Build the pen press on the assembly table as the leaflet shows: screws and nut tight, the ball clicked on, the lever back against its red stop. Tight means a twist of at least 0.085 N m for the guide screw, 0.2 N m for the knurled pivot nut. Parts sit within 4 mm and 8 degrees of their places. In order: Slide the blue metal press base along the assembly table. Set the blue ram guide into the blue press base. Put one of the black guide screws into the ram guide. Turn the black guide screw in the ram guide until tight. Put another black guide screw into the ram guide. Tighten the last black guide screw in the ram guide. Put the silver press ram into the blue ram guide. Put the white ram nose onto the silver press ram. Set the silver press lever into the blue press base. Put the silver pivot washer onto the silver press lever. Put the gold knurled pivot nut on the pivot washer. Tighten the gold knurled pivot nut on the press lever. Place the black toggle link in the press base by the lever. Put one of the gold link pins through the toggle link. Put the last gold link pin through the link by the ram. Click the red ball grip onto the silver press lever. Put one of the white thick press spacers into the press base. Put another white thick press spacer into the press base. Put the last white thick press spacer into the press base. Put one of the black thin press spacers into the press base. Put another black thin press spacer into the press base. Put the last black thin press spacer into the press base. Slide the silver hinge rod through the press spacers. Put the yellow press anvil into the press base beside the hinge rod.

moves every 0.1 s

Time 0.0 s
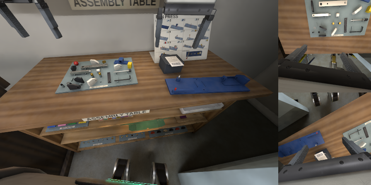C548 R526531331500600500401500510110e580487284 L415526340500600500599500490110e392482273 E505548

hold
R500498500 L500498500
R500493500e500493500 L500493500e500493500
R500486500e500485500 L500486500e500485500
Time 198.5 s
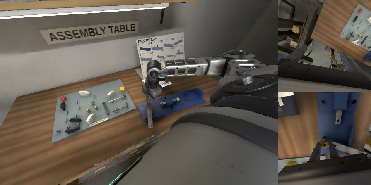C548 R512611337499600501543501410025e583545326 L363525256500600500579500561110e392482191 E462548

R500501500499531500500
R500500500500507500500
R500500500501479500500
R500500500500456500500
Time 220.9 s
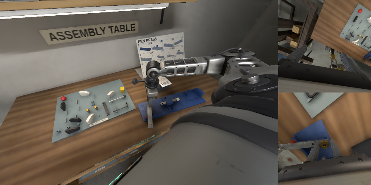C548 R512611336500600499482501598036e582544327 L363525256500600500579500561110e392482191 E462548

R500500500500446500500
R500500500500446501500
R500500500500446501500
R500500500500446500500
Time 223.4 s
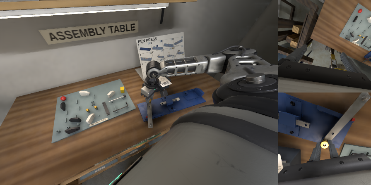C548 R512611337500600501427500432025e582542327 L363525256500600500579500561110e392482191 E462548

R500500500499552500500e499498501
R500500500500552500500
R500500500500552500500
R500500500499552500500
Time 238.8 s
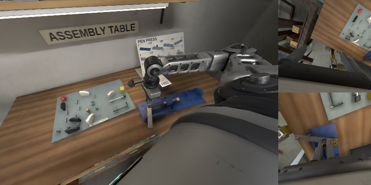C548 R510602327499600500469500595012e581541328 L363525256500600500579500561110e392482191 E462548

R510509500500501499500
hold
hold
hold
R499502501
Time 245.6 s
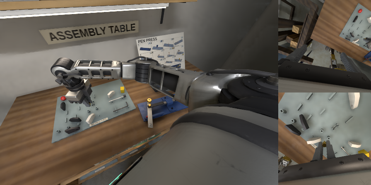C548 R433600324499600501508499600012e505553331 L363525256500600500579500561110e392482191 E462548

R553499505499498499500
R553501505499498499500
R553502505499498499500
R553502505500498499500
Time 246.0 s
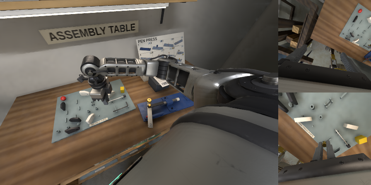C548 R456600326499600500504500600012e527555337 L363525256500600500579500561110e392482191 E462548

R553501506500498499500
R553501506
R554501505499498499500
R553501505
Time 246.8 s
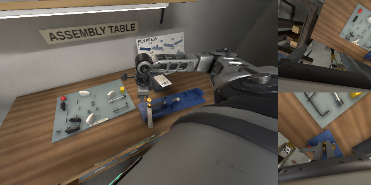C548 R503600330499600500499500600012e575545331 L363525256500600500579500561110e392482191 E462548

R552500506500498500500
R551500505
R547501505500499500500
R535507503
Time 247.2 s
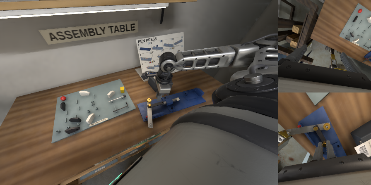C548 R525600333499600500496500600012e594529317 L363525256500600500579500561110e392482191 E462548

R521512502500499499500
R509509502
R503503501
hold
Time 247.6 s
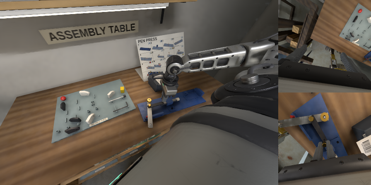C548 R531604333500600500495500600012e597526314 L363525256500600500579500561110e392482191 E462548

hold
R499501500
R498503500
R499506499
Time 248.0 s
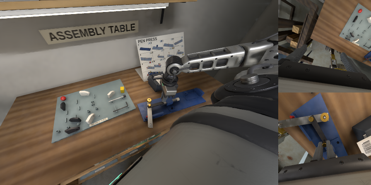C548 R531605333500600500495500600012e597526314 L363525256500600500579500561110e392482191 E462548

R500508499
R500508500
R500506500
R500505500
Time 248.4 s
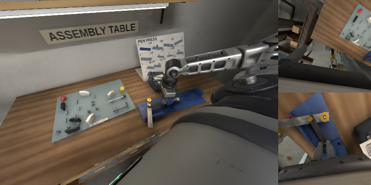C548 R531608333500600500495500600012e596527315 L363525256500600500579500561110e392482191 E462548

R500505499499499501500
R500503500
R500501500500500500500
hold
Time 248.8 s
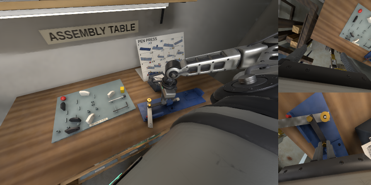C548 R531609333500600500495500600012e596528315 L363525256500600500579500561110e392482191 E462548

hold
R500504500
R500507500
R500505500
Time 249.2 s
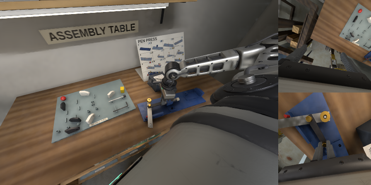C548 R531611333500600500495500600012e596528316 L363525256500600500579500561110e392482191 E462548

R500502500
hold
hold
R500501500500500500510
hold
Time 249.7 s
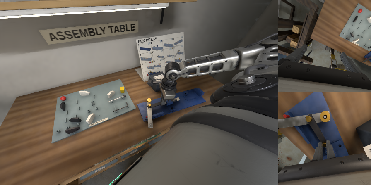C548 R531611333500600500495500600023e596528316 L363525256500600500579500561110e392482191 E462548

hold
R500500500
R500496500
R500489500
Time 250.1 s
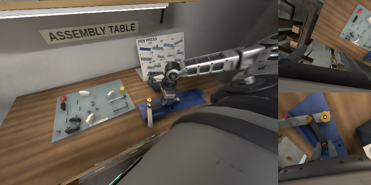C548 R531610333500600500495500600022e596528316 L363525256500600500579500561110e392482191 E462548

R500485500
R500485500
R500489500
hold
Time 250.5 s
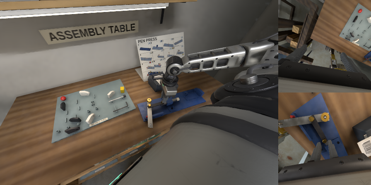C548 R531604333500600500495500600022e597526314 L363525256500600500579500561110e392482191 E462548

R500499500
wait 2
B500500503
B500500510
B500500519
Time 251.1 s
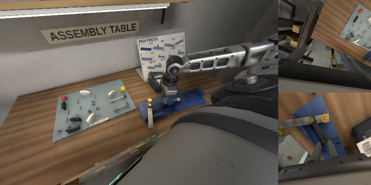C548 R531604333500600500495500600022e597526314 L363525256500600500579500561110e392482191 E462548

B500500529
L500500499 B500500539
R499500500 B500500549
L499500499 B500500556
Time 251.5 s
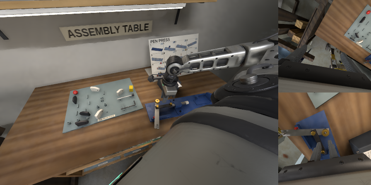C548 R531604333500600500495500600023e597526314 L363525256500600500579500561110e392482191 E462548

L499500499 B500500563
B500500568
L500500499 B500500573
B500500576
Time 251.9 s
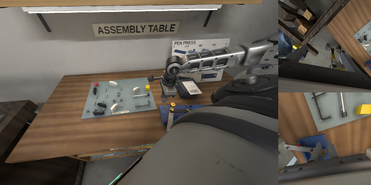C548 R531604333500600500495500600023e597526314 L363525256500600500579500561110e392482191 E462548

R499500500 B500500578
B500500578
B500500577
B500500575
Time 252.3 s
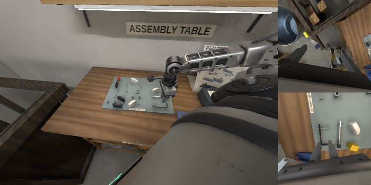C548 R530604333500600500495500600023e597527315 L363525256500600500579500561110e392482191 E462548

B500500571
B500500566
R501500500 B500500560
B500500554
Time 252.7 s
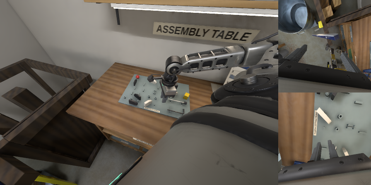C548 R530604333500600500495500600023e597526315 L363525256500600500579500561110e392482191 E462548

B500500545
L500500501 B500500536
B500500526
R501500500 L501500501 B500500516
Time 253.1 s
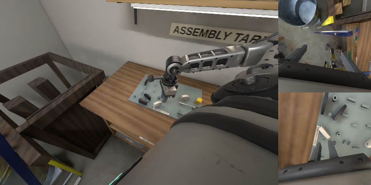C548 R531604333500600500495500600022e597526314 L363525256500600500579500561110e392482191 E462548

L501500501 B500500507
hold
L500500501
hold
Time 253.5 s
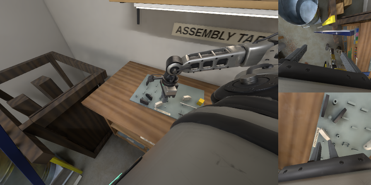C548 R531604333500600500495500600022e597526314 L363525256500600500579500561110e392482191 E462548

hold
hold
R498500514500500500532
R495500529
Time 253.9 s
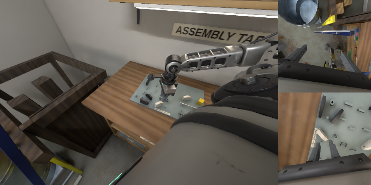C548 R530604337500600500495500600044e596527315 L363525256500600500579500561110e392482191 E462548

R493500540
R492500547
R491501550
R491501551
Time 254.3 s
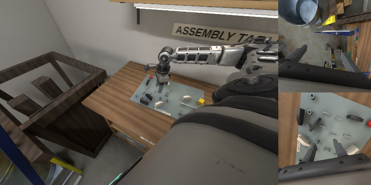C548 R527604358500600499495501600054e590535322 L363525256500600500579500561110e392482191 E462548

R492500552
R492500552
R491500552
R491500552
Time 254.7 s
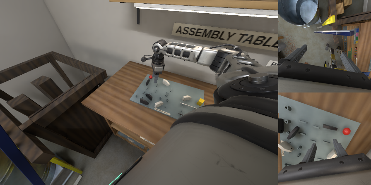C548 R523604381499600499495501600054e577543330 L363525256500600500579500561110e392482191 E462548

R492500551
R492501548
R494506536
R496509522
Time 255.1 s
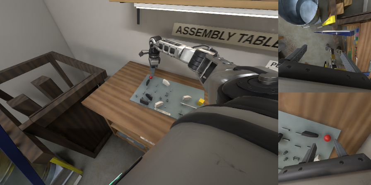C548 R521606398499600499495501600054e560547337 L363525256500600500579500561110e392482191 E462548

R499506511
hold
R500501501
hold
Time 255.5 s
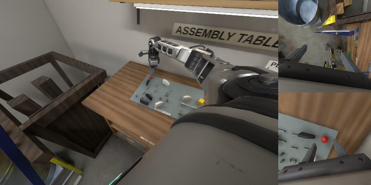C548 R520607400500600500495500600054e557547338 L363525256500600500579500561110e392482191 E462548

hold
R501509500
R501517500
R501518499500500499500
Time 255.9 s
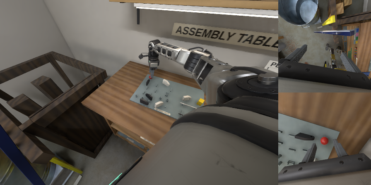C548 R521612400500600500495500600054e556549338 L363525256500600500579500561110e392482191 E462548

R500515500
R500510500
R500506500
hold
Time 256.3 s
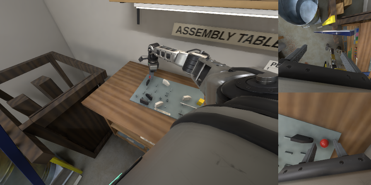C548 R521616400501600500495500600054e555550338 L363525256500600500579500561110e392482191 E462548

hold
R500500500500500500460
R500500500500500500460
R500500500500500500464
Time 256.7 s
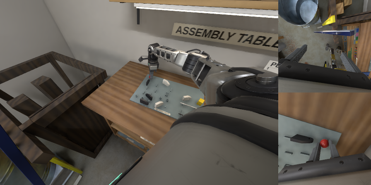C548 R521616400501600500495500600027e555551338 L363525256500600500579500561110e392482191 E462548

hold
R500498500
R500489500
R500479499
R497473492500498500500
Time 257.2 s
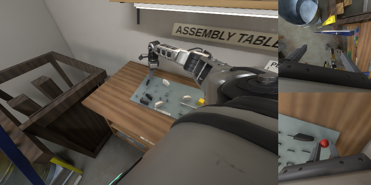C548 R521611400501600500495500600027e556549338 L363525256500600500579500561110e392482191 E462548

R493472483500496500500
R488482469500494500500
R485494458499492500500
R483500454499491500500
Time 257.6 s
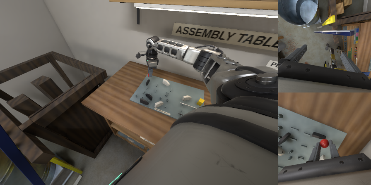C548 R516603387501600501486499599027e566546335 L363525256500600500579500561110e392482191 E462548

R482501453499490501500
R482501452499490501500
R482501453499490500500
R482501453499490500500
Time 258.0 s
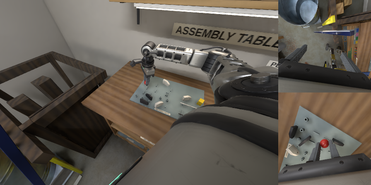C548 R508603367500600501471499596027e571546333 L363525256500600500579500561110e392482191 E462548

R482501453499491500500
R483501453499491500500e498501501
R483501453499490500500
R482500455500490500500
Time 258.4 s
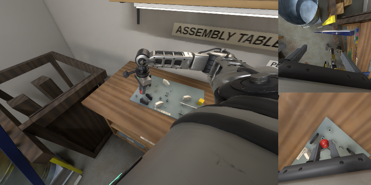C548 R500604346500600500457500590027e571547333 L363525256500600500579500561110e392482191 E462548

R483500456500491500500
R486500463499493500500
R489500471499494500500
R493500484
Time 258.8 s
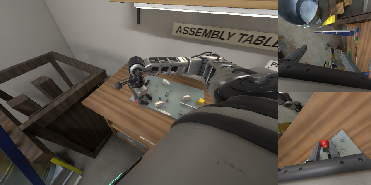C548 R493603329500600500447500585027e565551334 L363525256500600500579500561110e392482191 E462548

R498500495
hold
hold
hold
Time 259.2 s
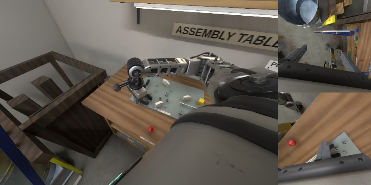C548 R493603328500600500446500584000e565551334 L363525256500600500579500561110e392482191 E462548

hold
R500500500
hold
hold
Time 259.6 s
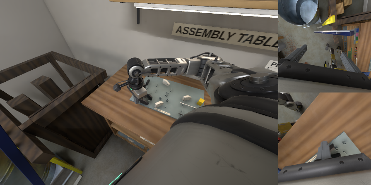C548 R493603328500600500446500584000e565551334 L363525256500600500579500561110e392482191 E462548

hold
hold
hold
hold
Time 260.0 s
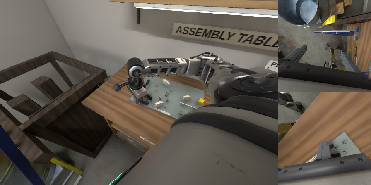C548 R493603328500600500446500584000e565551334 L363525256500600500579500561110e392482191 E462548

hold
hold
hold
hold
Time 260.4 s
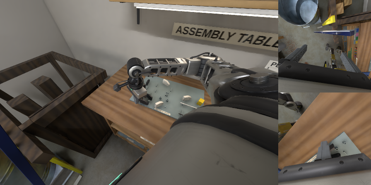C548 R493603328500600500446500584000e565551334 L363525256500600500579500561110e392482191 E462548

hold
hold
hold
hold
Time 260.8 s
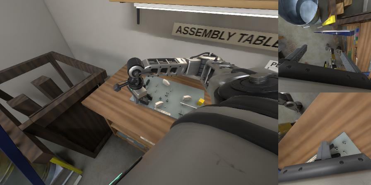C548 R493603328500600500446500584000e565551334 L363525256500600500579500561110e392482191 E462548

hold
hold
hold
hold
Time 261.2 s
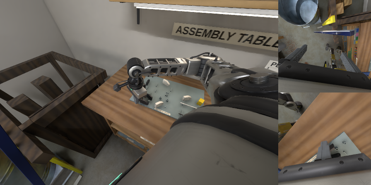C548 R493603328500600500446500584000e565551334 L363525256500600500579500561110e392482191 E462548

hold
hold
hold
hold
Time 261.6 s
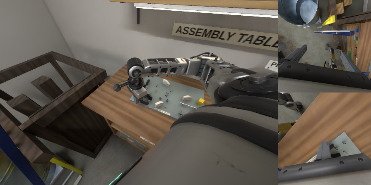C548 R493603328500600500446500584000e565551334 L363525256500600500579500561110e392482191 E462548

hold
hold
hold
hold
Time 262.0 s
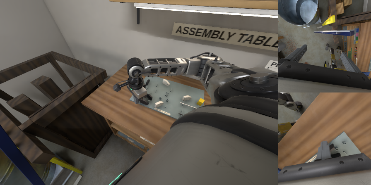C548 R493603328500600500446500584000e565551334 L363525256500600500579500561110e392482191 E462548

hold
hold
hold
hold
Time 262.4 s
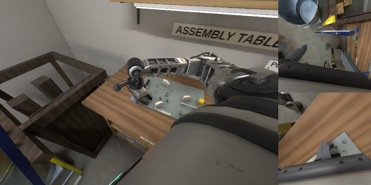C548 R493603328500600500446500584000e565551334 L363525256500600500579500561110e392482191 E462548

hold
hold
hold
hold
